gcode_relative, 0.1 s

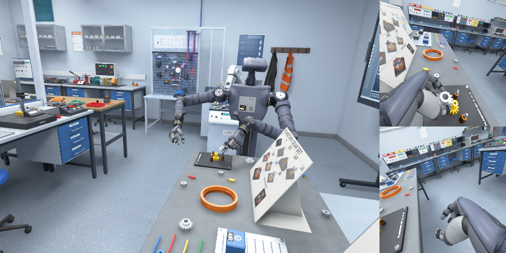R 583 -331 55, 36 68 -64, 89 -46 0, 12, tips 15 28 124, 15 66 126, 6 44 74, -10 41 66, -21 39 59. L 634 -28 96, 24 -67 -70, -94 -34 0, 19, tips 15 -23 125, 15 -71 126, 6 -45 63, -10 -43 56, -22 -42 51. Base. Camera 1823 246 562, -89 -37 -28, -39 92 3

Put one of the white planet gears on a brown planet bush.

T1 G91 G1 X0.0 Y0.0 Z0.0 A0.0 B0.0 C0.0 S12.3
T2 G91 G1 X0.0 Y0.0 Z0.0 A0.0 B0.0 C0.0 S4.4
T2 M100 (ring) 0.1 0.4 1.0
